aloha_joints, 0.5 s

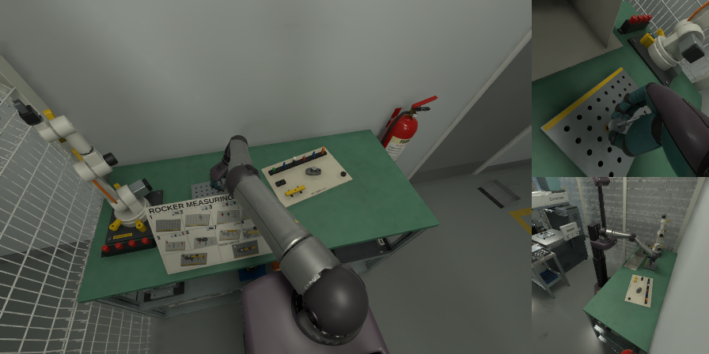R joints -21 97 -46 30 -93 -81 57, 648 219 58, 1 0 -100, -34 94 0, 16, tips 15 31 124, 24 61 125, 6 63 125, -10 43 56, -22 41 51. Torso joints 909. Base. Head -11 53. Camera 17 140 926, 59 -12 -80, -20 -98 0
[-0.374, 1.687, -0.798, 0.520, -1.619, -1.407, 0.988, 0.16, 0.015, 0.031, 0.124, 0.024, 0.061, 0.125, 0.006, 0.063, 0.125, -0.010, 0.043, 0.056, -0.022, 0.041, 0.051, 0.909, 0.000, 0.000, 0.000, -0.200, 0.920]

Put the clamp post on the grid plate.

[-0.362, 1.720, -0.795, 0.481, -1.616, -1.393, 0.997, 0.01, 0.016, 0.045, 0.120, 0.023, 0.056, 0.123, 0.006, 0.055, 0.122, -0.011, 0.042, 0.056, -0.021, 0.041, 0.052, 0.909, 0.000, 0.000, 0.000, -0.200, 0.919]
